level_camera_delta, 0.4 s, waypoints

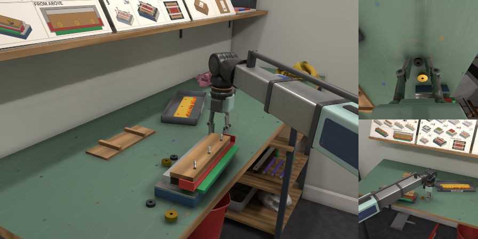R 139 452 1051, 0 100 0, 90 0 -44, 34. Base. Camera 469, 1 36 93, 100 -3 0

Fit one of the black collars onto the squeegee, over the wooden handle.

R500500500500500500482 B500500500
